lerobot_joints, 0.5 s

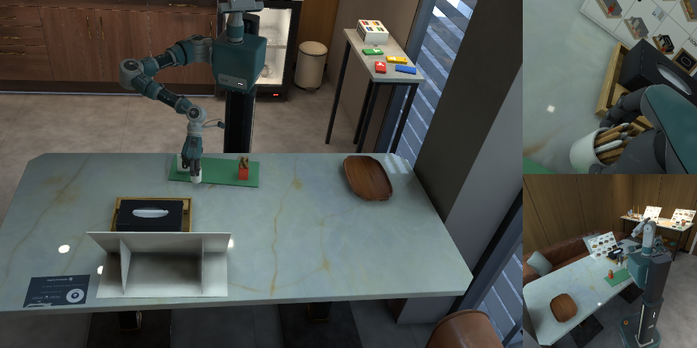R joints 87 31 -104 114 43 -67 81, 515 21 858, 0 0 -100, 97 25 1, 37, tips 15 19 124, 24 71 126, 6 71 125, -10 42 56, -22 42 51. Torso joints 649. Base. Camera 1863 602 2065, -75 -17 -64, -30 95 9
{"j1.pos": 86.9, "j2.pos": 31.3, "j3.pos": -103.8, "j4.pos": 113.7, "j5.pos": 43.1, "j6.pos": -67.2, "j7.pos": 81.5, "grip.pos": 38, "thumb_x.pos": 15.4, "thumb_y.pos": 19.2, "thumb_z.pos": 124.3, "index_x.pos": 24.0, "index_y.pos": 70.9, "index_z.pos": 125.5, "middle_x.pos": 6.3, "middle_y.pos": 71.3, "middle_z.pos": 125.2, "ring_x.pos": -10.3, "ring_y.pos": 42.5, "ring_z.pos": 55.9, "little_x.pos": -21.7, "little_y.pos": 41.8, "little_z.pos": 50.8, "t1.pos": 648.7, "forward.pos": 0.0, "left.pos": 0.0, "turn_left.pos": 0.0}

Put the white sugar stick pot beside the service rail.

{"j1.pos": 86.1, "j2.pos": 21.7, "j3.pos": -99.3, "j4.pos": 98.8, "j5.pos": 47.3, "j6.pos": -84.1, "j7.pos": 99.4, "grip.pos": 23, "thumb_x.pos": 17.1, "thumb_y.pos": 38.0, "thumb_z.pos": 120.3, "index_x.pos": 22.8, "index_y.pos": 62.0, "index_z.pos": 123.6, "middle_x.pos": 6.3, "middle_y.pos": 62.6, "middle_z.pos": 122.3, "ring_x.pos": -10.5, "ring_y.pos": 43.0, "ring_z.pos": 55.7, "little_x.pos": -21.1, "little_y.pos": 41.1, "little_z.pos": 50.8, "t1.pos": 649.5, "forward.pos": 0.0, "left.pos": 0.0, "turn_left.pos": 0.0}
